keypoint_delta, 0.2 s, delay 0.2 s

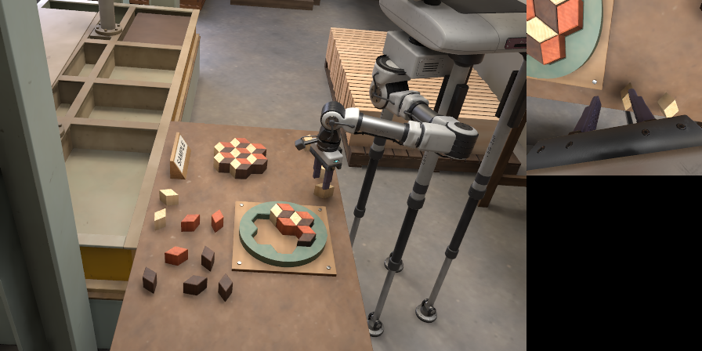R 258 929 1253, 1 100 -1, -40 1 92, 50. Base. Camera 1020, 5 59 80, 100 -9 0

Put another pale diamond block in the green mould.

R524518536507501505497500500 B500500500
